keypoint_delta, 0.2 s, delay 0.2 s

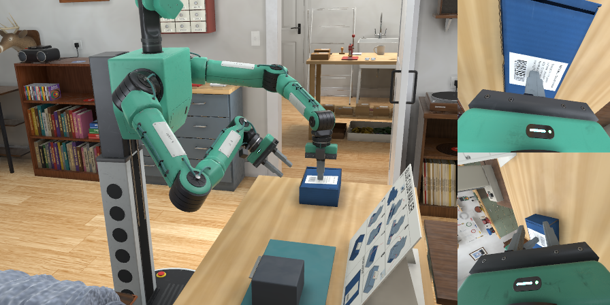R 168 581 1505, 74 64 -21, -62 77 18, 40. L 311 654 1602, -2 100 -6, 96 0 -28, 0. Base. Camera 1563, -1 32 95, 100 4 0

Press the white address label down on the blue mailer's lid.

R501499499499500498499500498 L468497511499501500499501500 B500500500
